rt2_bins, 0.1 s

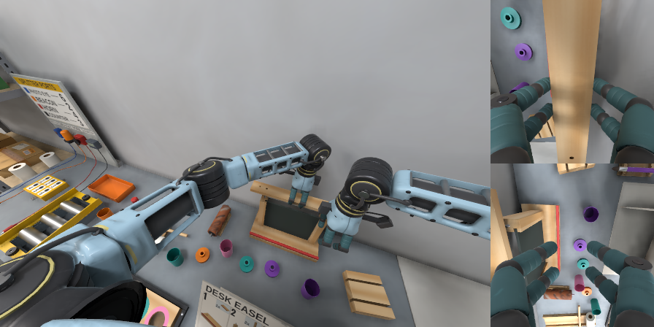R 411 -108 324, 0 0 -100, -100 -5 0, 34, tips 18 -25 131, 19 25 131, -19 25 131, -19 -25 131. L 547 -12 275, -1 1 -100, 100 1 -1, 42, tips 18 28 130, 19 -29 131, -19 -29 131, -19 29 131. Base. Head 22 41. Camera 133 29 771, 70 28 -66, 37 -93 0

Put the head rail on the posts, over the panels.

0 128 128 128 128 128 128 178 128 128 128 128 128 128 128 128 128 128 128 128 128 128 128 128 128 128 195 128 128 128 128 128 128 128 128 128 128 128 128 128 128 128 128 128
